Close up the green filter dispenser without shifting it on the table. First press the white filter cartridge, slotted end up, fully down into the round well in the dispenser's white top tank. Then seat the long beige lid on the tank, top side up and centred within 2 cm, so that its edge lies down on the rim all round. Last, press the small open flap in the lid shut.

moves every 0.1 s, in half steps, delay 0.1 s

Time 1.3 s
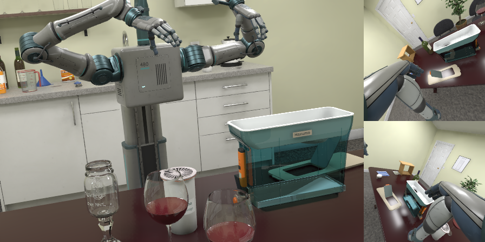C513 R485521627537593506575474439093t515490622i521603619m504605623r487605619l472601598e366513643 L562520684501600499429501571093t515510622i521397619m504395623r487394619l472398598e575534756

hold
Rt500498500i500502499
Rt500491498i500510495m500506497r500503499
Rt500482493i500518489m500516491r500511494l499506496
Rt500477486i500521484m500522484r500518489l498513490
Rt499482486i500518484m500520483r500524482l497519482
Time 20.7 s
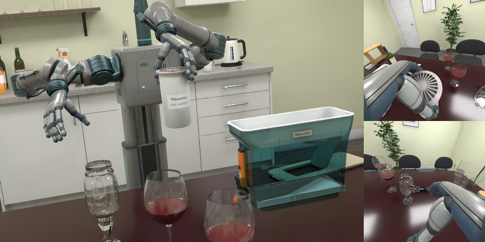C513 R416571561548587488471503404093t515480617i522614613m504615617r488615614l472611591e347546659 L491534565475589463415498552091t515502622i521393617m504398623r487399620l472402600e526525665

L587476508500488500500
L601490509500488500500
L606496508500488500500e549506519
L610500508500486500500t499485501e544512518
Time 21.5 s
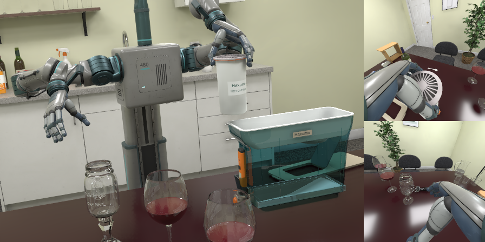C513 R416571561548587488471503404093t515480617i522614613m504615617r488615614l472611591e347546659 L535530567482589458407498536091t515502622i521393617m504398623r487399620l472402600e544525672

L611498510500484500500e522500517
L610498508500486500500e516498514
L608496509499486498500t499485501i499501500m502508501e512496512
L608496509499486498500e505492504
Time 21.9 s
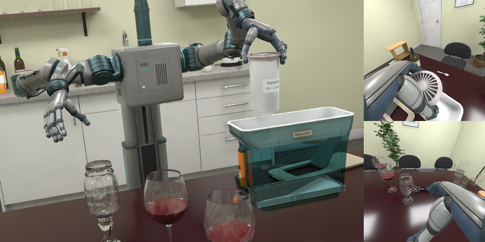C513 R416571561548587488471503404093t515480617i522614613m504615617r488615614l472611591e347546659 L559531569486589457403498526091t515502622i521393617m504398623r487399620l472402600e549525675

L603498508499488498500e496490498
L589504507499490498500
L567508506
L544506503
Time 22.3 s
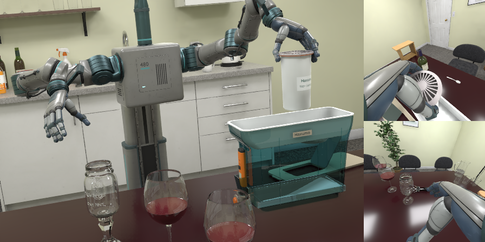C513 R416571561548587488471503404093t515480617i522614613m504615617r488615614l472611591e347546659 L582532570490589456401498517092t515502622i521393616m504398623r487399620l472402600e549524676

L528504504
L511500503
L502498503
hold
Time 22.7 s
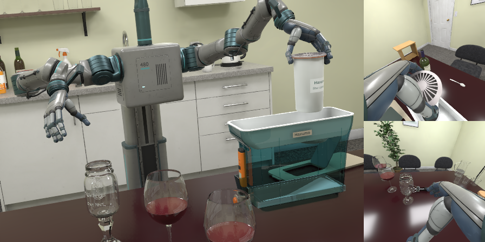C513 R416571561548587488471503404093t515480617i522614613m504615617r488615614l472611591e347546659 L589534571491589455401498516092t515502622i521393616m504398623r487399620l472402600e549524676

hold
hold
hold
hold
